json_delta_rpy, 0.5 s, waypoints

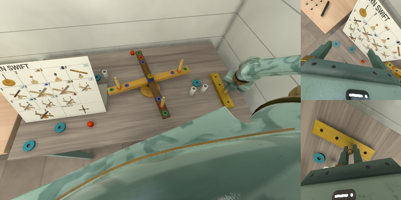R 271 -563 72, 11 -23 -97, -90 -43 0, 15. L 419 383 333, 47 18 -86, 35 -94 -1, 110. Base. Camera 99 -25 638, 43 -18 -89, -39 -92 0

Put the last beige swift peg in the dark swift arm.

{"right": {"position": {"x": 43.6, "y": 13.1, "z": 53.0}, "rotation": {"roll": 0.0, "pitch": -0.1, "yaw": 4.9}, "grip": 0.00}, "left": {"position": {"x": 0.1, "y": 0.0, "z": 0.0}}}
